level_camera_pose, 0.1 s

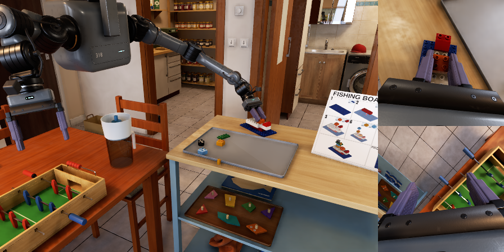R -372 283 614, 18 95 -25, -92 8 -38, 94. L 376 520 1359, 38 61 -69, -88 0 -48, 30. Base. Camera 591, -1 38 93, 100 2 0
R407571404518595475408508462094 L594630590538561431412500452030 B500500500

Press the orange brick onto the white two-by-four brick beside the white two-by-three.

L594630590537561430412500453049
